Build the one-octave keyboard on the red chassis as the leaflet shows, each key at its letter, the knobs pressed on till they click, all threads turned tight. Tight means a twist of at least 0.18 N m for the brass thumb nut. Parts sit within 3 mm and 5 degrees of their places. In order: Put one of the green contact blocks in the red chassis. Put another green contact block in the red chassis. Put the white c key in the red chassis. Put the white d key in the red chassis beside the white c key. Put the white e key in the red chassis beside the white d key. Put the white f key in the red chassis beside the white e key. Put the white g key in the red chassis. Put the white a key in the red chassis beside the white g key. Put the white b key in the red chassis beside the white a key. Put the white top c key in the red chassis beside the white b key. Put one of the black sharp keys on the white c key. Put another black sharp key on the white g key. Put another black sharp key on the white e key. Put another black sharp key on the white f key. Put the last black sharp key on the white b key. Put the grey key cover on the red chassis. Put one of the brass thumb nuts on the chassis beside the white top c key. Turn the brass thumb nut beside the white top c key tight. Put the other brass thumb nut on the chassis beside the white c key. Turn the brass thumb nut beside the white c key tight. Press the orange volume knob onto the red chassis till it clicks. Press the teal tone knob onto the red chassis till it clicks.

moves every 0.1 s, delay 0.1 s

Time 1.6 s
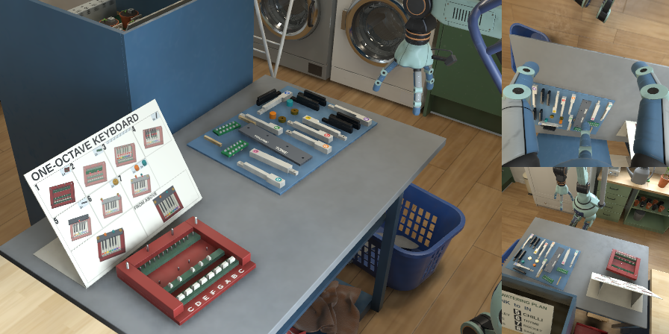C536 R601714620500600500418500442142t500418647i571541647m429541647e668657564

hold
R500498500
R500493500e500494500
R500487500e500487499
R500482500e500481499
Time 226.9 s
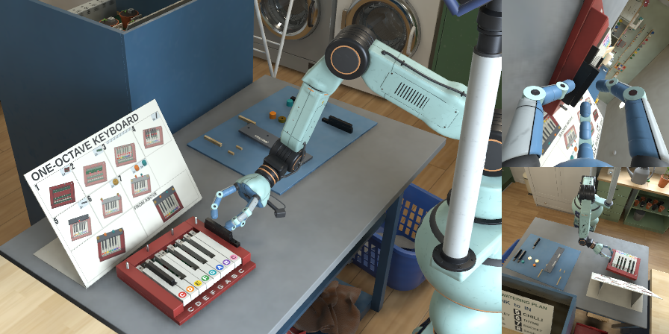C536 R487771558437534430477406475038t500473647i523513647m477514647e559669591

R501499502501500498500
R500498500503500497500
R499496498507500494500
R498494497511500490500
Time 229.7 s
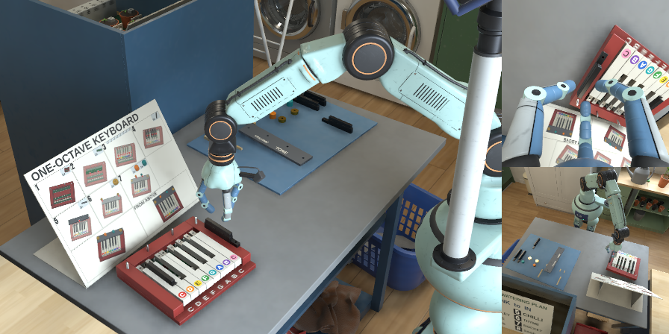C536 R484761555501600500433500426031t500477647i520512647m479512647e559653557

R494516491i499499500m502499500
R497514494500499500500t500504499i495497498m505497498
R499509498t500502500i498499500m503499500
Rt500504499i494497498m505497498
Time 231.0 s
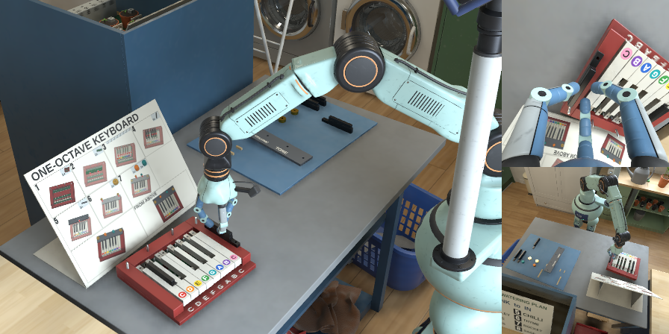C536 R482769552501600500433501426022t500481646i516509647m483509647e555659556

hold
Rt500504500i496498500m505498500
hold
Rt500504500i496498500m505497500
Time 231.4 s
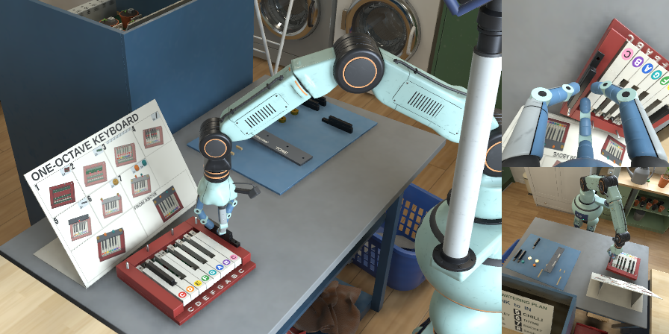C536 R482769552501600500433501426016t500484646i514508647m486508647e555659556

Rt500504501i495497500m505497500
Rt500504501m505497500
Rt500499500i495497500m505497500
Ri495497499m506496499
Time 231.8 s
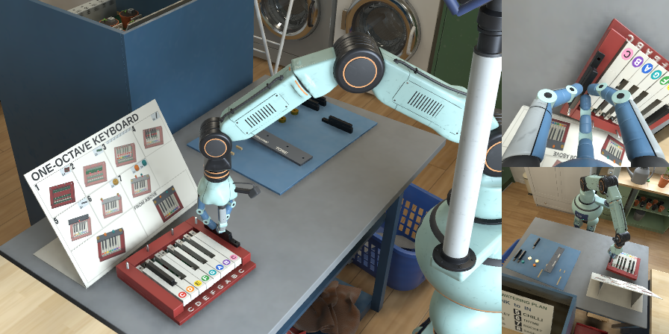C536 R482769552501600500433501426008t500486648i510506647m491506648e555659556

Ri495497499m506496499
Rt500503499i499499499m502498498
Rt500508497i494497496m507496495
Ri493497496
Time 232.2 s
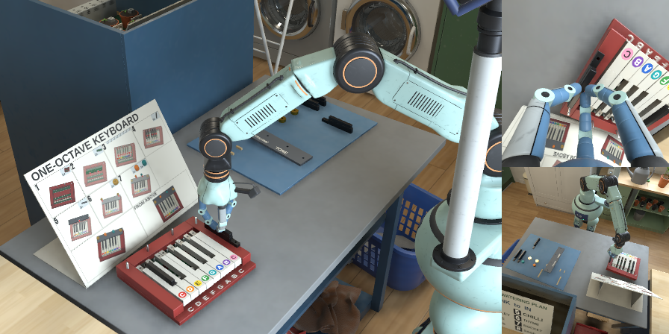C536 R482769552501600500433501426003t500486646i507504646m494503647e555659556

R500498500t500506497m507496495
R500493500t500505498i492496496m508496495
R500486500i491496495m509495495
R500482500t500507497i490495494m510494494
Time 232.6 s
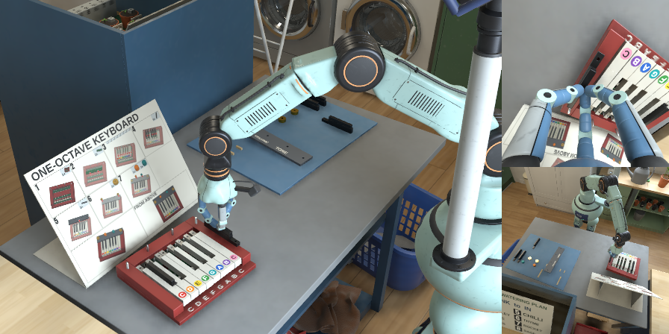C536 R483766552501600500433501426001t500488646i506503646m494503646e556657556

R500484500i489494493m511494493
R500490500t500508496m512493492
Rt500509495i488493492m513493491
Rt500510495i487493491m514492491
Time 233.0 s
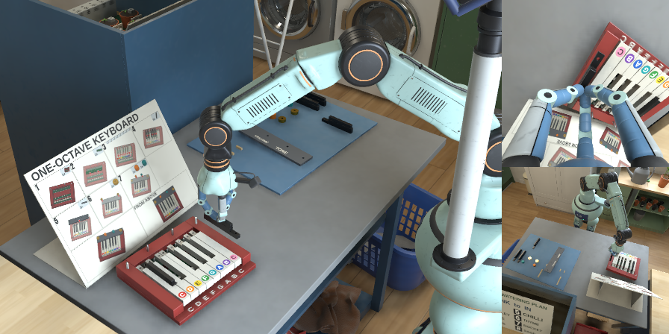C536 R482761552501600500433501426000t500488646i506503646m495503646e558655556

R500500500
hold
R500499500
R500496500500502500500
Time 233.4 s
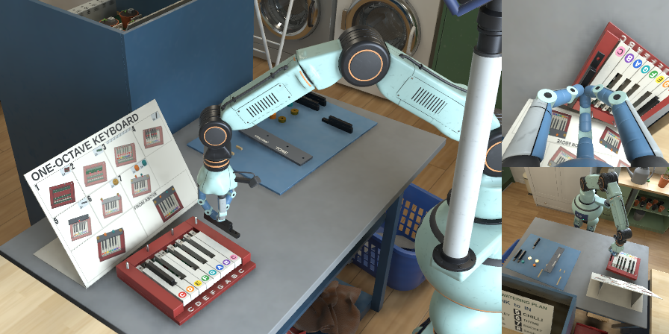C536 R482761552501600500433501426000t500488646i506503645m495503646e558655556

R499493499500505500500
R498493498500511500500
R497495497500519500500
R496497496499526501500
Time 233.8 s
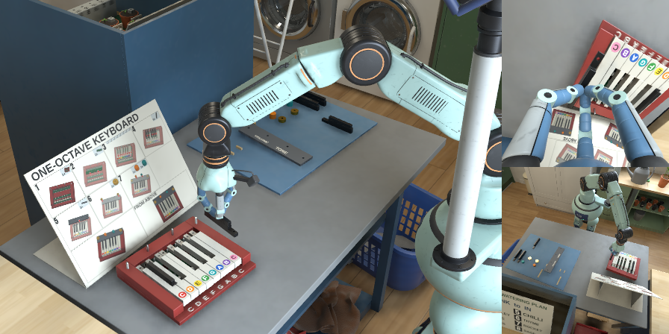C536 R482759552501600500421501438000t500488646i506503645m495503646e558654555

R495499495499530501500
R494500495500532501500
R494500495500532500500
R495500495499532500500
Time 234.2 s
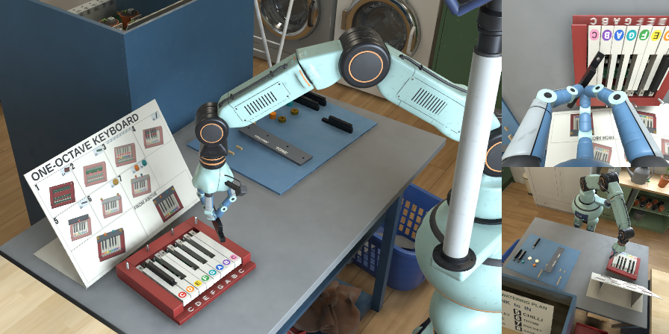C536 R479758550500600499402500480000t500488646i506503645m495503646e557656555

R495500495499533501500
R495500495499532501500
R495500495499532500500
R495500495499532500500
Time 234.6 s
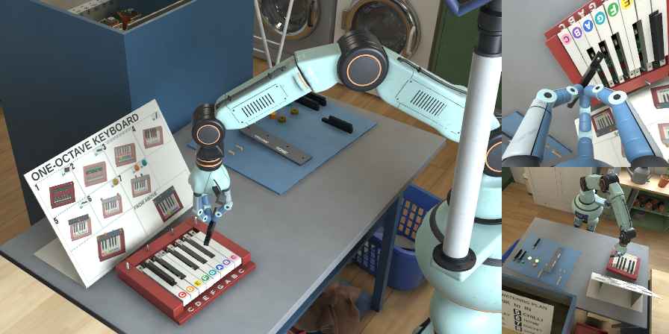C536 R477758547499600498404499528000t500488646i506503645m495503646e556657554

R495500496499533501500
R494500496499533501500
R494500495499533500500
R495500495499533500500
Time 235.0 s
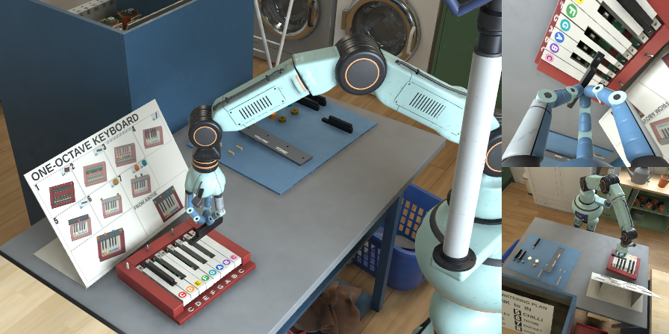C536 R475758545498600498429500571000t500488646i506503645m495503646e555659553

R495500495499532500500
R495500495498532500500
R495500495498532500500
R494499495499533500500
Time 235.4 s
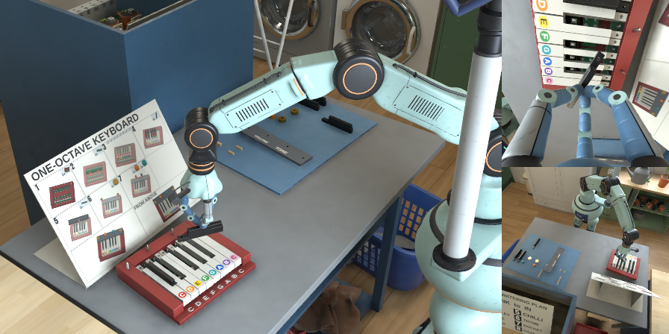C536 R472758543497600497471502596000t500488646i506503645m495503646e554661552

R495500495499532500500
R495500495498532500500
R495500495498533500500
R495500495498533500500
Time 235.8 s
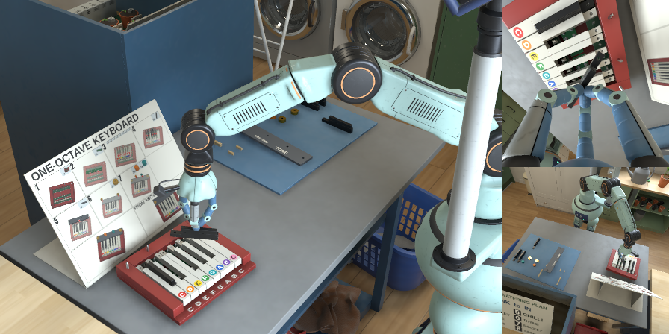C536 R470758541496600497519504598000t500488646i506503645m495503646e553663551

R494501495498532500500
R495505496499529500500
R496510496499525500500
R497515497499519500500
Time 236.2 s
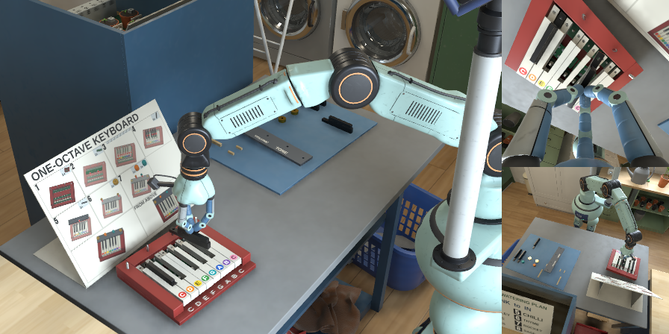C536 R468760539495600497559505581000t500488646i506503645m495503646e552666550

R498519498499511500500
R499516499
R499509500500501500500
R500504501
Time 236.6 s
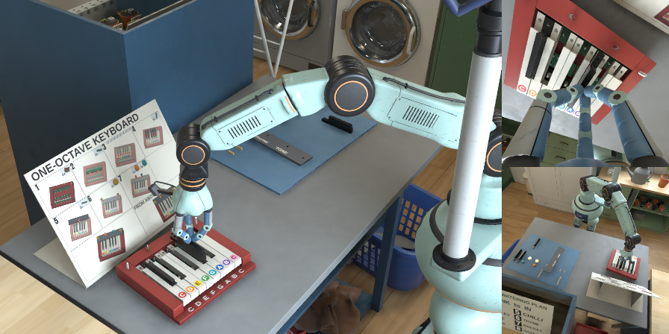C536 R467767539495600497567506574000t500488646i506503645m495503646e550669549

hold
hold
hold
R500501500499500500500
R500503500498500499500
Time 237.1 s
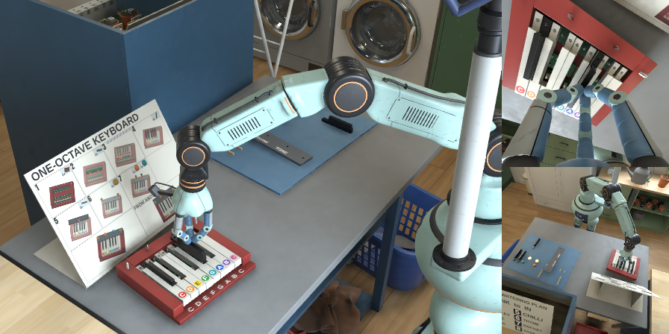C536 R467767539495600496567506574000t500488646i506503645m495503646e550670550

R500503500
R500503500
R500504500
R500507500
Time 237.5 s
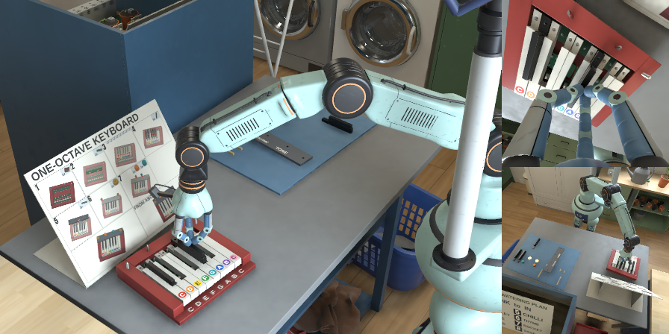C536 R468769539496600495567506574000t500488646i506503645m495503646e550671550

R500508500
R500508500
R500506500
R500503500
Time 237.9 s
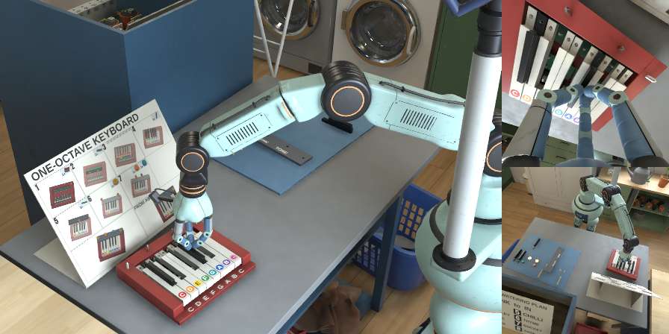C536 R467772539496600495567506574000t500488646i506503645m495503646e549673550

R500501500
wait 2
Rt500509495i489494493m512493492
Rt500504498i496498497m504498496
Rt500498500i505503500m495503500
Rt500496501i508505501m492505501
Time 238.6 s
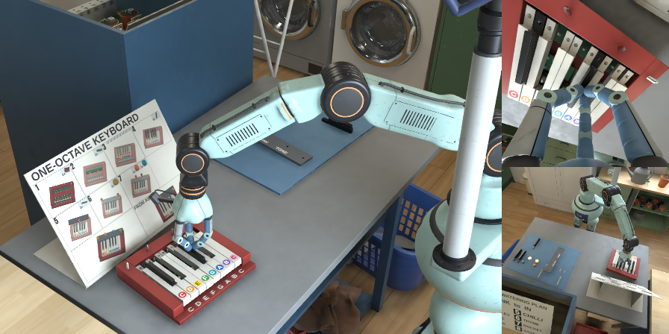C536 R467772539496600495567506574002t500488646i507503645m494503645e549673550

Rt500495501
Rm495503501
Rt500499500
hold
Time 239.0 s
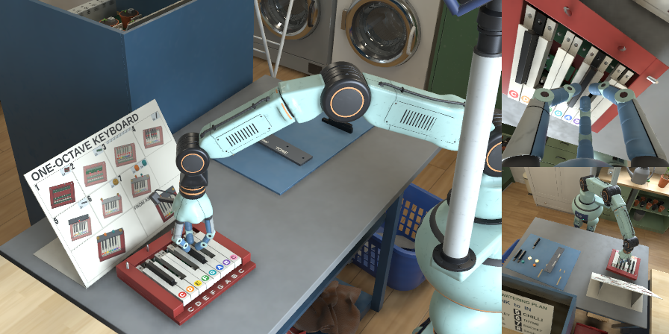C536 R467772539496600495567506574016t500484647i514508646m487508647e549673550

R500498500
R500494500
R500487500
R500480500
R500479500
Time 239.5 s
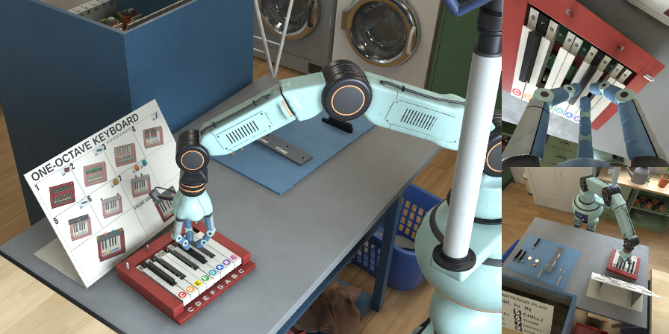C536 R467768539496600495567506574016t500484647i514508646m486508647e550670550

R500484500
R501491500
hold
hold
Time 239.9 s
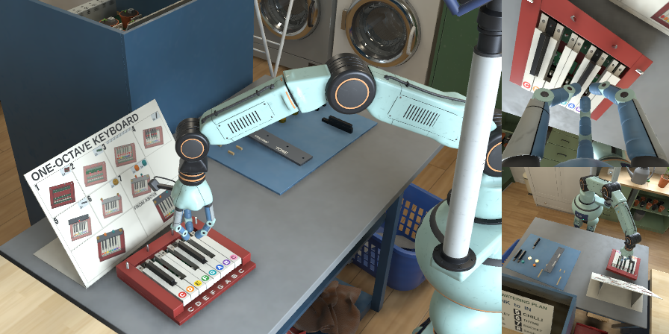C536 R468762539496600495567507574016t500484647i514508646m486508647e551667550

hold
hold
B501500500
B503500500
B504500500
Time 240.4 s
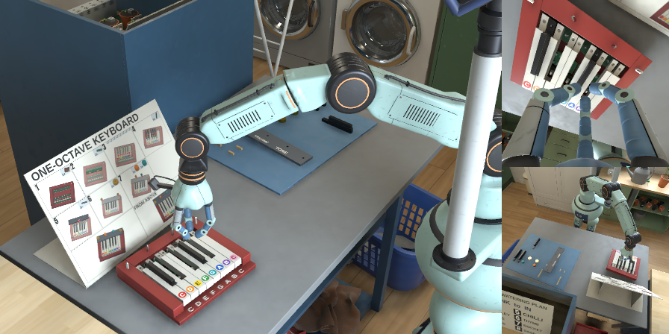C536 R467762539496600495567506574016t500484647i514508646m486508647e551668550

B505500500
B506499501
B507499501
B508500500
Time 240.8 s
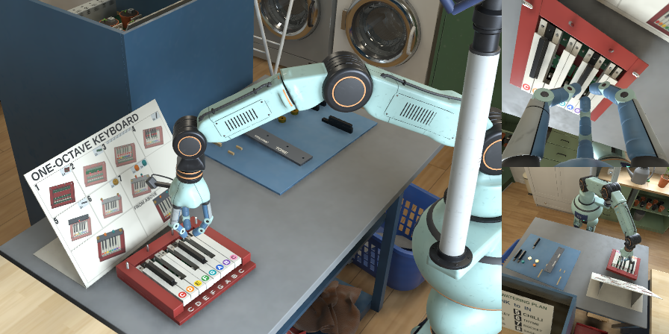C536 R466762541496600495567506574016t500484647i514508646m486508647e549668552

B508500500
B509500501
B510500501
B510500501
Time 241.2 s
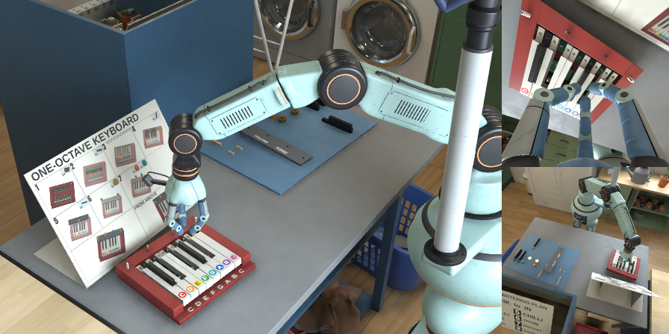C536 R463762543496600495567506574016t500484647i514508646m486508647e546668555

B510500500
B511500500
B511499501
B510499501
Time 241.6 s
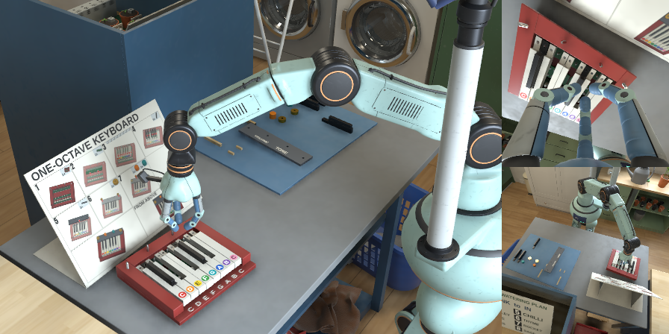C536 R460762546496600495567506574016t500484647i514508646m486508647e543668558

B510500501
B510500500
B509500500
B508500500
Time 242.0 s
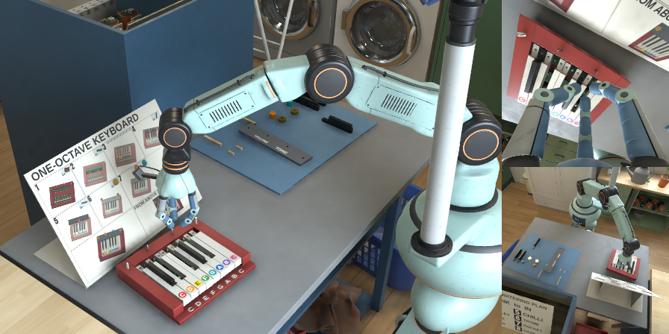C536 R457762549496600495567506574016t500484647i514508646m486508647e540668561

B507500501
B506500501
B505500500
B504500500
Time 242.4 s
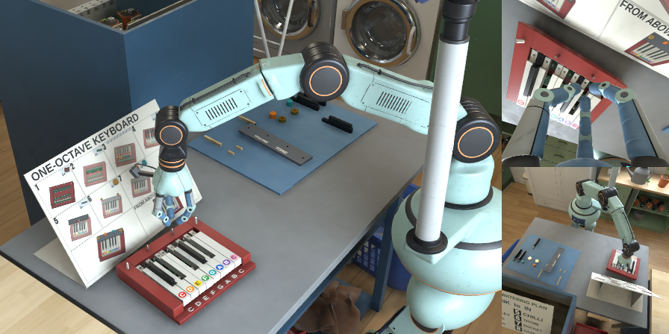C536 R455762551496600495566506574016t500484647i514508646m486508647e538668563

B503500500
hold
B501500500
hold
B502500500
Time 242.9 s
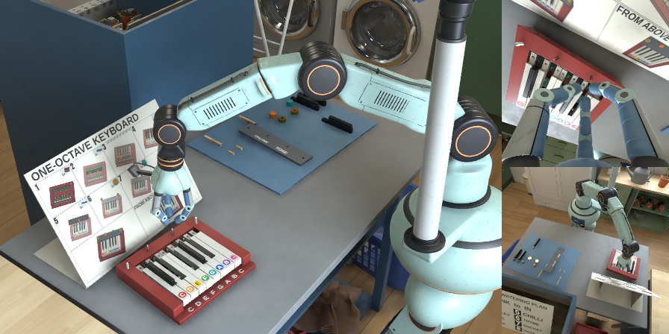C536 R454762551496600495566506575016t500484647i514508646m486508647e538668563

B503500500
B504499501
B504499501
R500500500 B504500500
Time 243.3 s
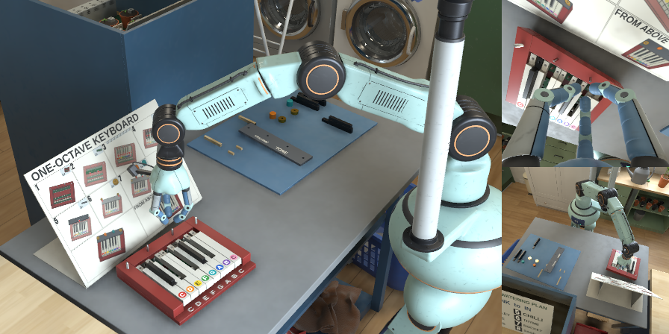C536 R453762552496600495566506575016t500484647i514508646m486508647e537668564

B505500500
B505500500
B505500500
B505500500
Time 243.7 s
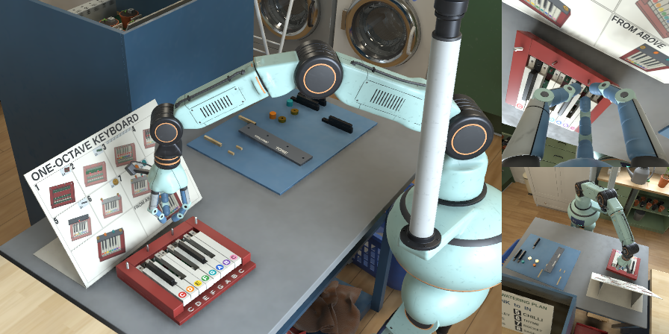C536 R452762554496600495566506575016t500484647i514508646m486508647e535668566

B504500501
B503500501
B503500500
hold
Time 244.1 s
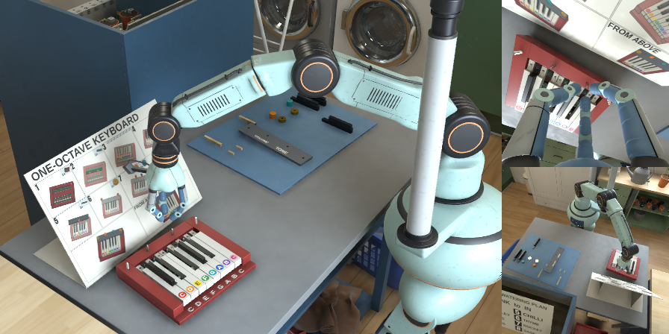C536 R451762554496600495566506575016t500484647i514508646m486508647e534668567

hold
hold
hold
R502496503t500497500i503502500m497502500
